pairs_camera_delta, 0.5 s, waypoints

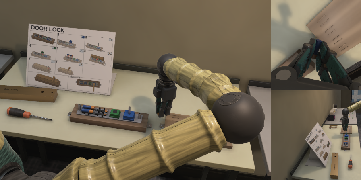R 117 87 1251, -3 78 62, 41 58 -71, 13. Base. Camera 910, 5 -79 -62

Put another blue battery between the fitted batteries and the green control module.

position x=-76 y=-34 z=-16 rotation rx=+1.6 ry=-34.8 rz=-27.4 grip=-4 | base forward=+0 left=+0 turn_left=+0.0
